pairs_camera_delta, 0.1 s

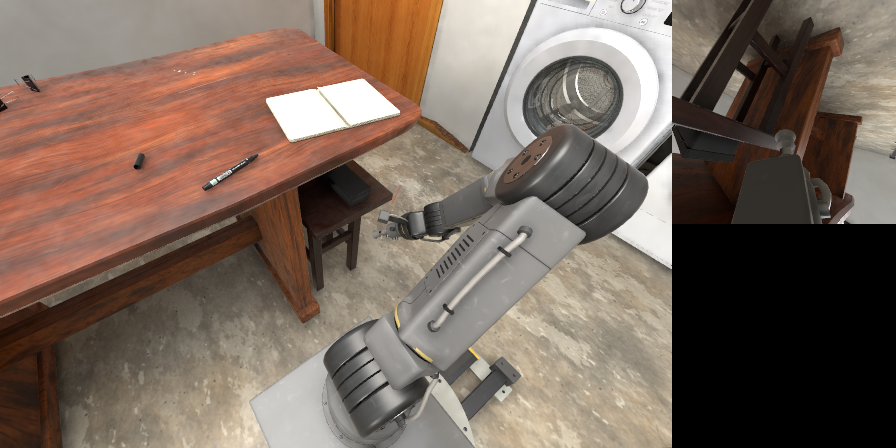R 106 29 810, -66 20 72, 11 98 -17, 40. Base. Head -35 50. Camera 1062, 0 -64 -77

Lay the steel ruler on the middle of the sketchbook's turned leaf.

position x=-35 y=-28 z=-10 rotation rx=-3.5 ry=-9.7 rz=+21.2
